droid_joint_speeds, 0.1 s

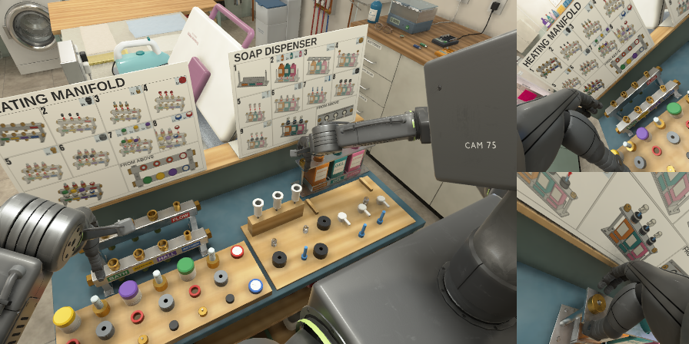R joints 85 41 -107 94 39 -64 91, 614 -213 133, 8 -3 -100, 94 -32 9, 49, tips 13 7 104, 20 68 105, 5 69 105, -8 34 54, -18 33 48. L joints 137 96 -116 134 78 -79 39, 399 347 333, 0 0 -100, -100 0 0, 81, tips 13 10 103, 18 -89 104, 3 -90 105, -11 -90 102, -24 -88 86. Torso joints 830. Base. Camera 17 250 794, 64 -33 -69, -45 -89 1

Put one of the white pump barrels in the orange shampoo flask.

[0.02, 0.03, 0.00, 0.06, 0.01, -0.03, 0.00, 0.40, 0.014, 0.040, 0.002, 0.000, 0.000, 0.000, 0.000, 0.000, 0.000, 0.000, 0.000, 0.000, 0.004, -0.009, 0.014, 0.01, 0.01, 0.01, 0.02, 0.00, -0.01, 0.01, 0.00, 0.000, 0.000, 0.000, 0.000, 0.000, 0.000, 0.000, 0.000, 0.000, 0.000, 0.000, 0.000, 0.000, 0.000, 0.000, 0.000, 0.000, 0.000, 0.00]
